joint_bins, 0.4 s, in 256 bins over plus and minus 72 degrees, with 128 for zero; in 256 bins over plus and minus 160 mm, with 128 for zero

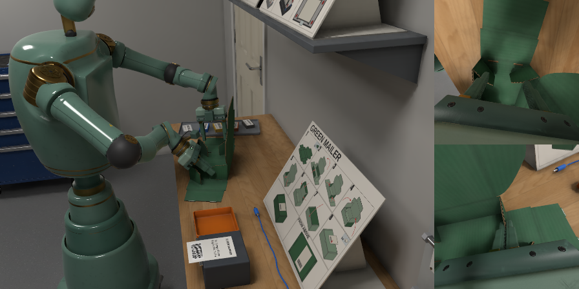R joints 65 30 -98 109 38 -97 -54, 502 -105 38, 74 -4 -67, -5 -100 1, 2. L joints 65 25 -68 91 96 -107 -5, 501 91 77, 8 -13 -99, 99 -12 10, 73. Torso joints 371. Base. Camera 641 -1318 735, -8 89 -44, 100 7 -5

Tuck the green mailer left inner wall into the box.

128 128 128 128 128 128 128 1 129 140 131 141 127 123 94 186 128 128 128 128
